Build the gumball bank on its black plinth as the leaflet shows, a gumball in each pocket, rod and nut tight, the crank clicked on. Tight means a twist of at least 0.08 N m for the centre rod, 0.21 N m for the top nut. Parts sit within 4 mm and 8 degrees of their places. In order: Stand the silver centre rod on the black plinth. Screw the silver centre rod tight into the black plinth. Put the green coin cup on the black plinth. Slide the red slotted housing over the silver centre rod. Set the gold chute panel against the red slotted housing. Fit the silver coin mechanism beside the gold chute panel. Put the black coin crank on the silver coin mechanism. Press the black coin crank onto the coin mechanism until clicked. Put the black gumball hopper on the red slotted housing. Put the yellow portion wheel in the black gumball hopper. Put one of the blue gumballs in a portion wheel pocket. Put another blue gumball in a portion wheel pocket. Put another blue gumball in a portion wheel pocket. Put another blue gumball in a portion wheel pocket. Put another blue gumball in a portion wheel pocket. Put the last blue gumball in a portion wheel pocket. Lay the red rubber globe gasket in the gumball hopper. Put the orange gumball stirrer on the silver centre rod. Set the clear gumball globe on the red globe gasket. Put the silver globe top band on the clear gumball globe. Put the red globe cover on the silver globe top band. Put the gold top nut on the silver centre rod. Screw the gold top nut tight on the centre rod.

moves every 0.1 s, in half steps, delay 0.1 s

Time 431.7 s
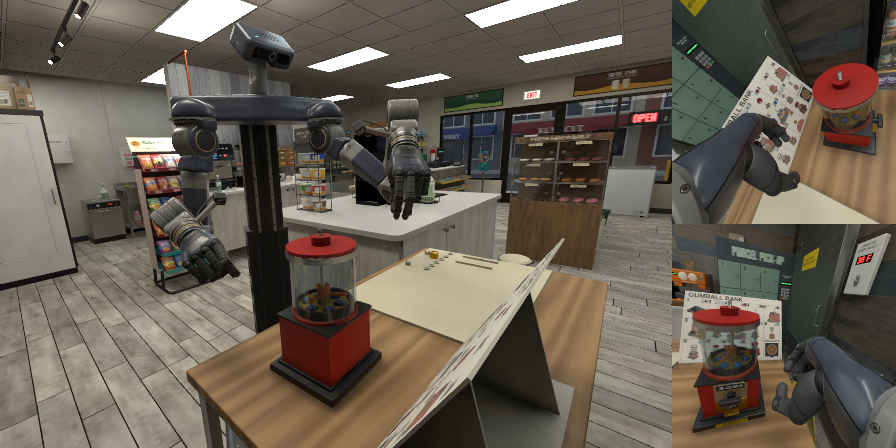C514 R451559391564576488528462412008t517531606i518564608m507543574r490540566l479539559e387564487 L535533416490600501503499600048t515485624i524422625m506421625r490460566l478461560e549531504

L552520584503530500500
L546522589502528499500
L540522592502526499500
L533522592502526499500
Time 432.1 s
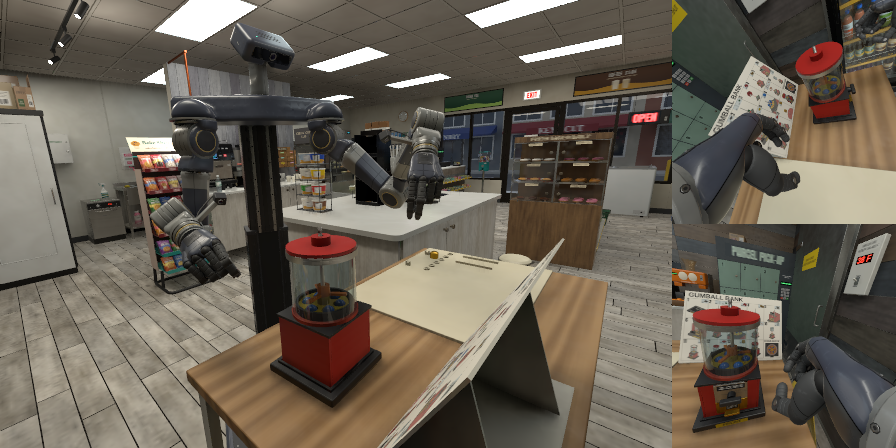C514 R451559391564576488528462412008t517531606i518564608m507543574r490540566l479539559e387564487 L547538435491600504524499597048t515485624i524422625m506421625r490460566l478461560e549537517

L530524592502524499500e495516562
L529528593500524500500e503504576
L530530592500524500500e508492587
L532530591502524499500e511482590
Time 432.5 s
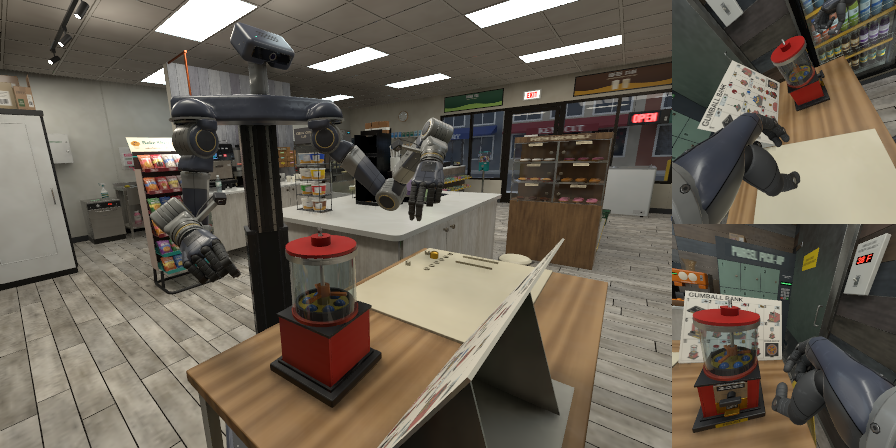C514 R451559391564576488528462412008t517531606i518564608m507543574r490540566l479539559e387564487 L554544456492600505542499591048t515485624i524422625m506421625r490460566l478461560e549539534

L533532589500526497500e508474590
L533534589499526498500e501472585
L535536588500524500500e493482566
L536540587500524500500e486496546
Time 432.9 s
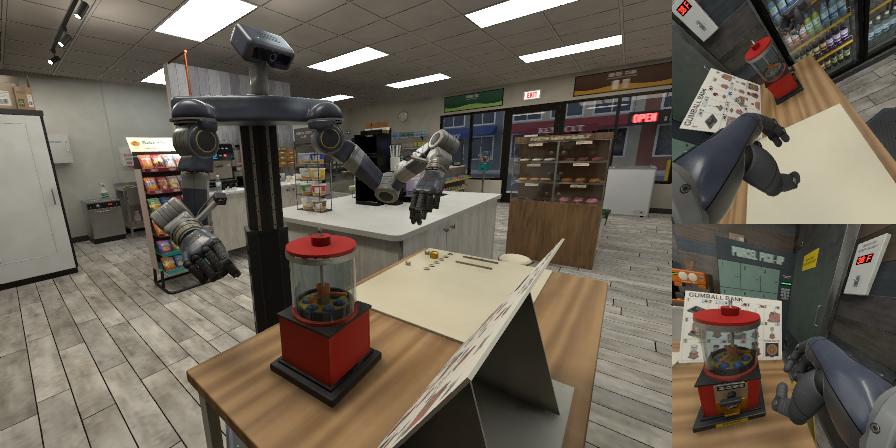C514 R451559391564576488528462412008t517531606i518564608m507543574r490540566l479539559e387564487 L562552476495600505559499581048t515485624i524422625m506421625r490460566l478461560e548534553

L538542583499526498500
L540542582497526497500
L541544580497526497500
L542546577497526497500
